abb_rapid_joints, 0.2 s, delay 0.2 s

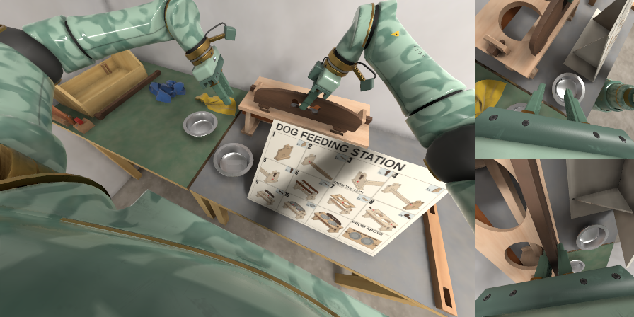R joints 87 0 -63 48 -140 113 97, 588 17 244, -3 28 -96, -100 -1 3, 12. L joints 95 62 -85 104 -98 82 -54, 495 241 263, 14 -45 -88, -94 -33 2, 38. Torso joints 351. Base. Camera 124 30 574, 48 23 -84, 43 -90 0
T_ROB_R: MoveAbsJ [86.8,-0.1,-63.4,48.1,-139.6,113.4,97.1], vmax, fine, tool0;
T_ROB_R: g_MoveTo 11.8;
T_ROB_L: MoveAbsJ [94.9,62.1,-85.3,103.8,-98.5,82.2,-54.3], vmax, fine, tool0;
T_ROB_L: g_MoveTo 37.8;
Set_torso [351.3];
Set_base [0.0,0.0,0.0];

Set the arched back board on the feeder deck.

T_ROB_R: MoveAbsJ [86.2,0.0,-63.4,48.1,-139.8,112.7,97.1], vmax, fine, tool0;
T_ROB_R: g_MoveTo 0.4;
Set_base [-0.1,0.0,0.0];
